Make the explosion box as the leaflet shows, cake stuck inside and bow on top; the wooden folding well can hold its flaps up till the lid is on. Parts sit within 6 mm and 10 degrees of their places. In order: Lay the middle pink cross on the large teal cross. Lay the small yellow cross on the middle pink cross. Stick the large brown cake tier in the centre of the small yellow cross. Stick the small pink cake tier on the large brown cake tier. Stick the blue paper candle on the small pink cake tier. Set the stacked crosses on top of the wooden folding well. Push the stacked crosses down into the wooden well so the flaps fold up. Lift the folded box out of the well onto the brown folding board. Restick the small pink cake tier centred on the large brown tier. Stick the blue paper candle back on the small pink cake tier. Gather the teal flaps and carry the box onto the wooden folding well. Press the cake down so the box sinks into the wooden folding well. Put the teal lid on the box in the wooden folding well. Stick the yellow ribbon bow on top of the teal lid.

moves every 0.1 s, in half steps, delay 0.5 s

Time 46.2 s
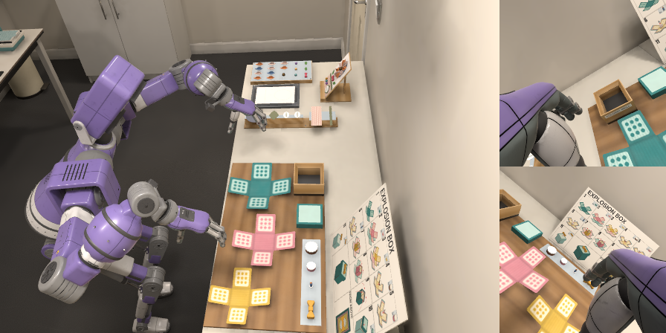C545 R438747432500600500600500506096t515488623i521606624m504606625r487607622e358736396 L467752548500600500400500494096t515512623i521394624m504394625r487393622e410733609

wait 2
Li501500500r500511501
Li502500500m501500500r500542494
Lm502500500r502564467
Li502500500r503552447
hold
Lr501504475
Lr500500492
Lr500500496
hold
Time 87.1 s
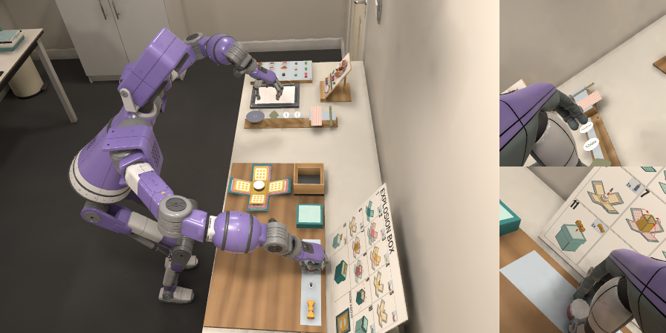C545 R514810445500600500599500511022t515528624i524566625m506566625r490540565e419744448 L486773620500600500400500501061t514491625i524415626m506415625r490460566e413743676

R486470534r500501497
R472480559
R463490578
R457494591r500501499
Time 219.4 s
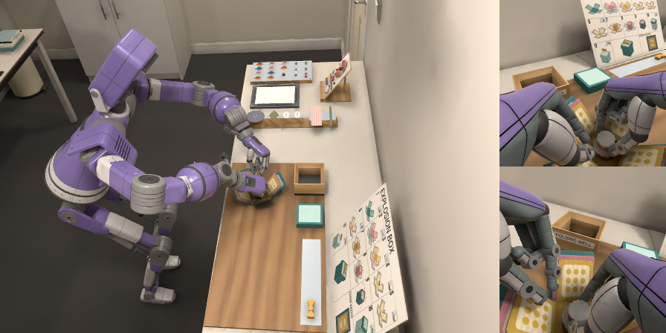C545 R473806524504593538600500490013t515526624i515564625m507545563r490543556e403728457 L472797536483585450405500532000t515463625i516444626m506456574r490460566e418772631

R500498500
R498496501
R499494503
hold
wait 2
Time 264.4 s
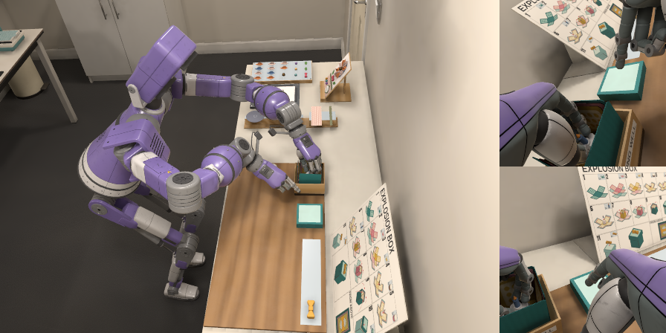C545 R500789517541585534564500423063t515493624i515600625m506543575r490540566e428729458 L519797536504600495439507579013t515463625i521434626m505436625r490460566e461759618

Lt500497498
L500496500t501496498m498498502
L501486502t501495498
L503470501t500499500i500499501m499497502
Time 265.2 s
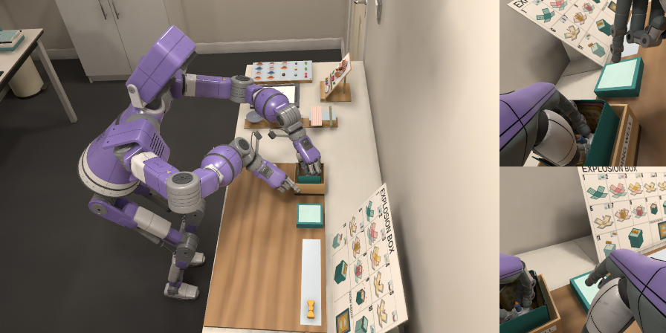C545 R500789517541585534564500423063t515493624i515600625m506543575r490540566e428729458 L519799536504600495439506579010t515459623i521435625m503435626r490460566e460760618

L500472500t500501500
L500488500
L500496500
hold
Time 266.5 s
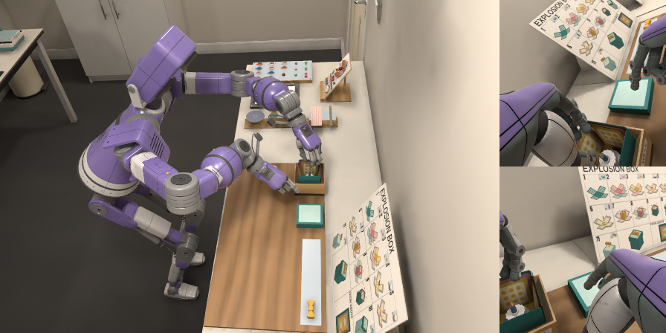C545 R500790513538586533567499426047t515504624i515589625m506543575r490540566e425729455 L519784535504600495434506575033t515477624i524428625m506428625r490460566e462752617

R517510401482472509500t500501500i500496500 L500502481503464501500
R517510401480472510500t501513497i502483496m500500498r500500498 L499502482501464502500i500492499
R518510403480472510500t500502500i500499500m500501500r500500501e486504492 L499502482502464503500
R520510402480472510500t501510498i501492498m500500499r500500499e490504495 L499502482502464503500
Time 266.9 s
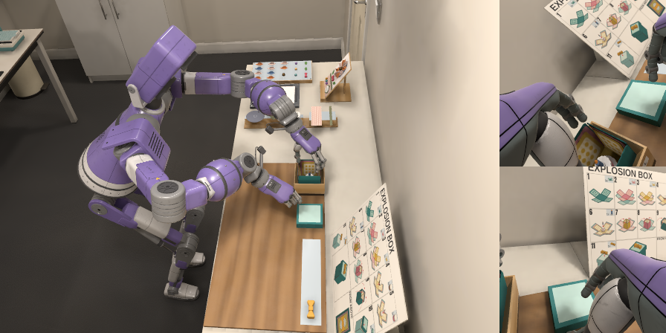C545 R503792496528592529578496438027t515517624i515575625m506543574r490540566e416729449 L519784531503600497418504557080t515500625i524406626m506406625r490460566e462751612

R518512403480470510500t500496501i499508502m500500501r500500501e499508498 L499502482501468502500
R517510404480470510500e507504503 L498502485501472502500
R518510405482472509500e516508507 L500502488501478502500e494488471
R517510413482474509500e521514508 L500500493501486502500e498482480
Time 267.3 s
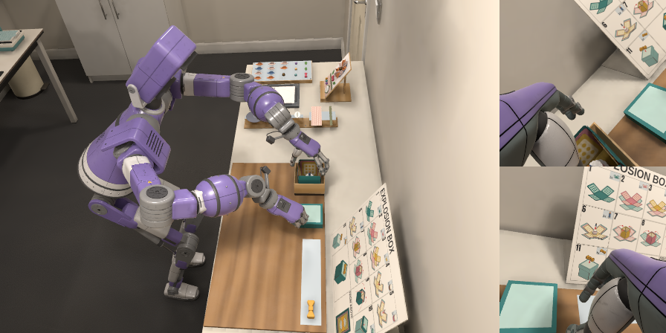C545 R507794474516597521590495456012t515526623i516563624m506543573r490540565e410729446 L519784528501600499405502532096t515512623i524395625m507394625r490460566e462749603

R515510423484476508500
R510508443487482506500
R507504461490488503500
R504502476494492501500
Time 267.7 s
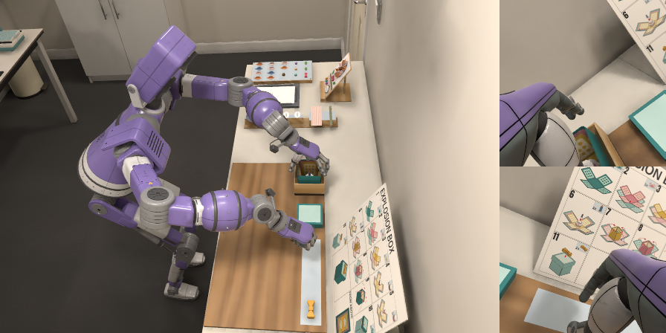C545 R510796453506599510597497477018t515523624i515571626m506543574r490540566e411731446 L518785524500600500401500512096t515512623i524396625m507394625r490460566e461747595

R502502487
hold
R500500500
hold
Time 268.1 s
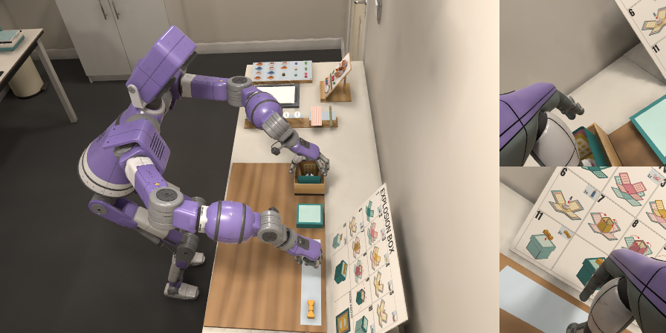C545 R512798440500600501600500490019t515523624i515571626m506543574r490540566e416734448 L518785524499600500400499509096t515512623i524396625m507394625r490460566e461746594

hold
B500499500
B500495500
B500488500
B501480499
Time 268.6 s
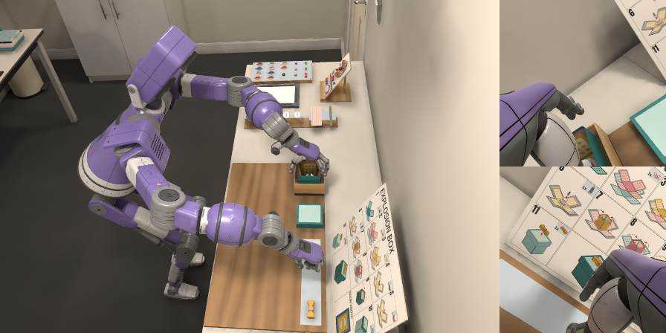C545 R512798438500600500600500492019t515523624i515571626m506543574r490540566e416735448 L518785524499600500400499509096t515512623i524396625m507394625r490460566e461746594

L500502496502500499500 B502474499
B502470499
B502467499
B502468499
B502470499
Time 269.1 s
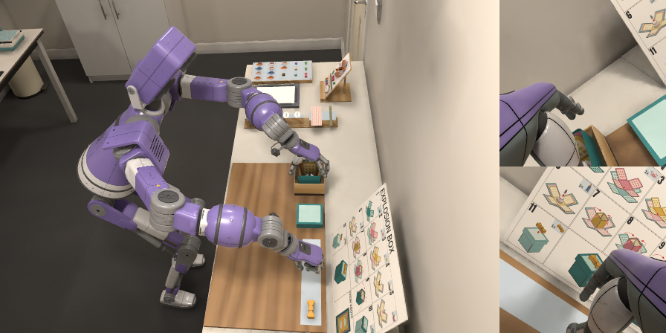C545 R512798434500600500600500492019t515523624i515571626m506543574r490540566e416735444 L518785520499600500400499509096t515512623i524396625m507394625r490460566e461746590

B501474499
B501480499
L499498503 B501487500
hold
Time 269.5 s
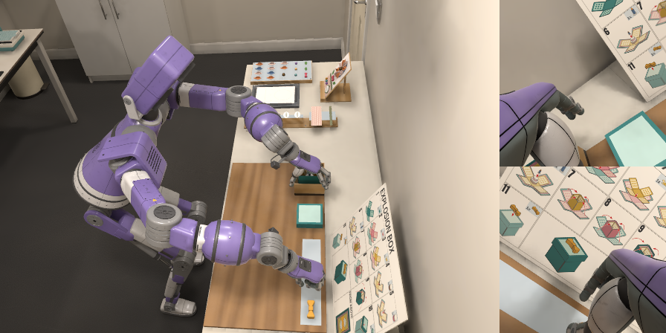C545 R511798419500600500600500491019t515523624i515571626m506543574r490540566e415735430 L518785505500600501400500510096t515512623i524396625m507394625r490460566e460746576

hold
hold
hold
hold
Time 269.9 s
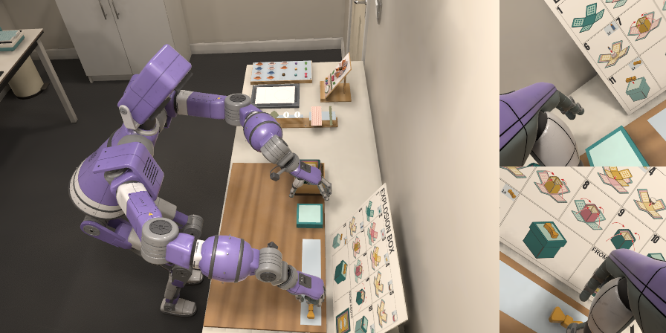C545 R511798409500600500600500491019t515523624i515571626m506543574r490540566e415735421 L517785496500600501400500510096t515512623i524396625m507394625r490460566e460746566

hold
hold
hold
hold
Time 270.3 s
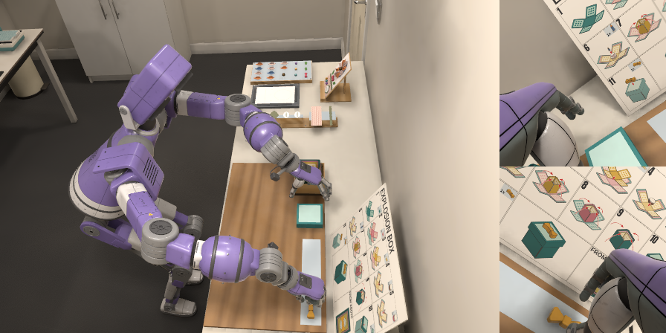C545 R511798410500600500600500491019t515523624i515571626m506543574r490540566e415735421 L517785496500600501400500510096t515512623i524396625m507394625r490460566e460746566

L500510500
R501498502 L500524500e500504504
L500544500e500512504
L500556500
L498550501498500501500
L500532500
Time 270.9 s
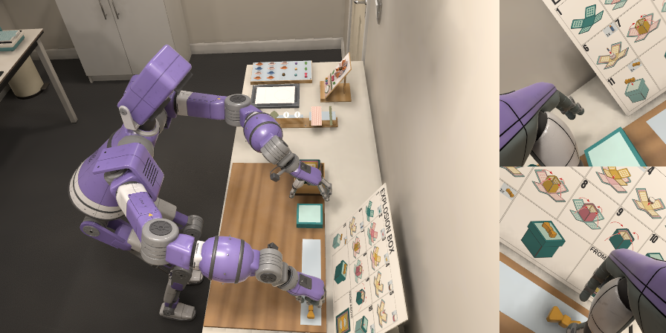C545 R511798410500600500600500491019t515523624i515571626m506543574r490540566e415735421 L517785496500600501400500510096t515512623i524396625m507394625r490460566e460746566

L500516500
hold
hold
hold
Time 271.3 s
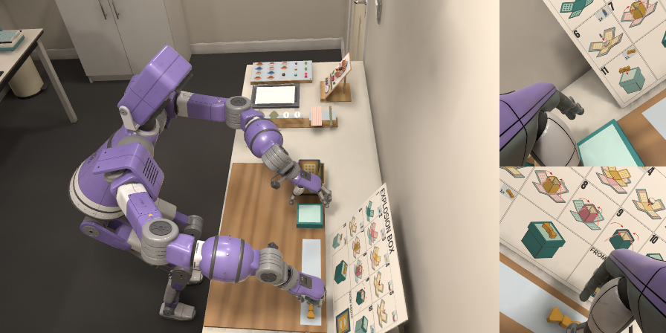C545 R511798410500600500600500491019t515523624i515571626m506543574r490540566e415735421 L517796496500600500400500510096t515512623i524396625m507394625r490460566e460750567

hold
Rt500498501i500503501m500500502
Rt500489502i501513502m499502515
Rt500477501i505525501m498519539
Rt500471499i505526499m498542547
Rt500475497i506520497m500553534
Ri505512497m502546513
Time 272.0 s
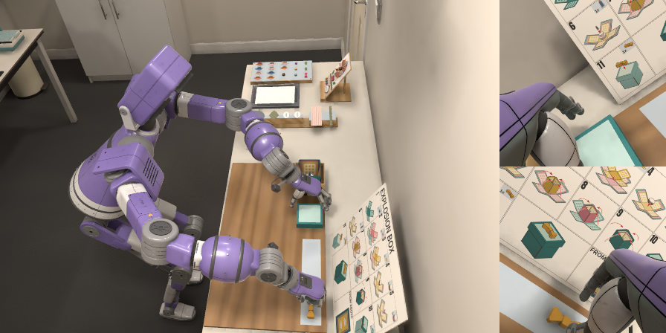C545 R511798410500600500600500491020t515522624i515572626m506543575r490540566e415735421 L517798496500600500400500510096t515512623i524396625m507394625r490460566e460752567

Rm502527501
Ri502504499m501512500
hold
Rm500501500
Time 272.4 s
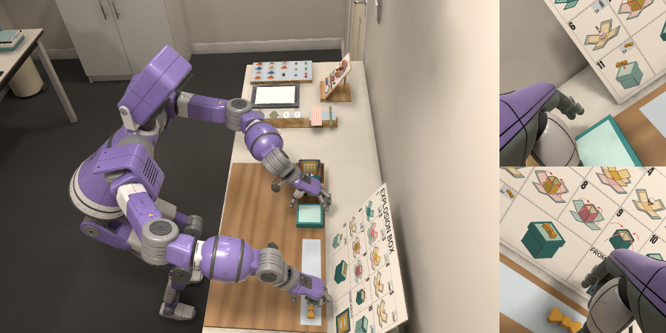C545 R511798410500600500600500491081t515493625i520600626m504579624r490540566e415735421 L517798496500600500400500510096t515512623i524396625m507394625r490460566e460752567

hold
hold
hold
hold
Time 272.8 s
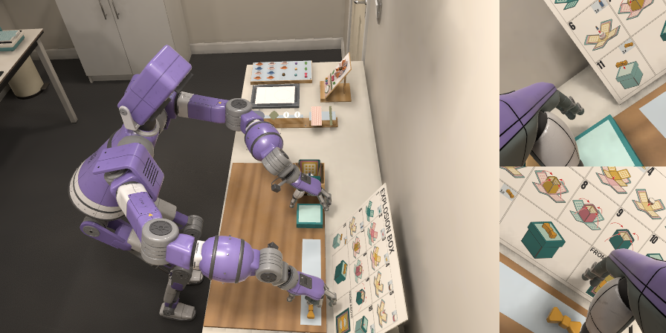C545 R511798410500600500600500491096t515488623i524606624m506606625r490540566e415735421 L517798496500600500400500510096t515512623i524396625m507394625r490460566e460752567

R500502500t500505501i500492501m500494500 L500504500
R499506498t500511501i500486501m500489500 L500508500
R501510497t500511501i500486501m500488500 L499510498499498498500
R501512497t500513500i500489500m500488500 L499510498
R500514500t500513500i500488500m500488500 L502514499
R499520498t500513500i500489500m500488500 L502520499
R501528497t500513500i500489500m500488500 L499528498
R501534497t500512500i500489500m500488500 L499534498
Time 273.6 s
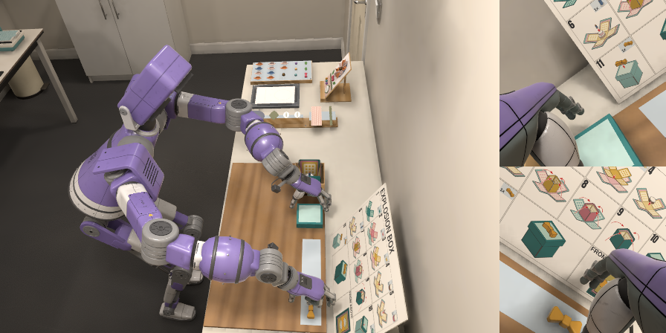C545 R511799410500600500600500491082t515497624i524593625m506596625r490540566e415735421 L517799496500600500400500509096t515512623i524396625m507394625r490460566e460752567

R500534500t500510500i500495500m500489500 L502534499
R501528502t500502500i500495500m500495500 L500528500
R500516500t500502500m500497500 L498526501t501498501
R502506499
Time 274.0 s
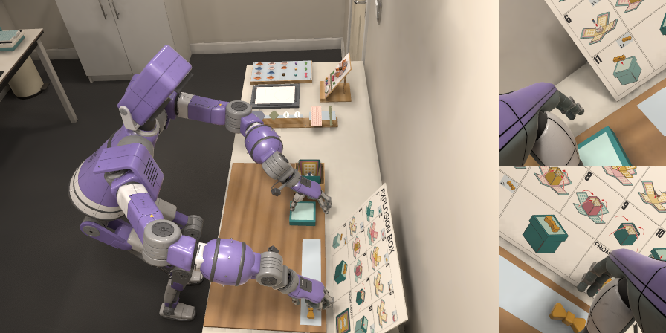C545 R511803410500600500600500491054t515512624i524580626m506582625r490540566e416737421 L517803496500600500400500509096t515512623i524396625m507394625r490460566e459755567

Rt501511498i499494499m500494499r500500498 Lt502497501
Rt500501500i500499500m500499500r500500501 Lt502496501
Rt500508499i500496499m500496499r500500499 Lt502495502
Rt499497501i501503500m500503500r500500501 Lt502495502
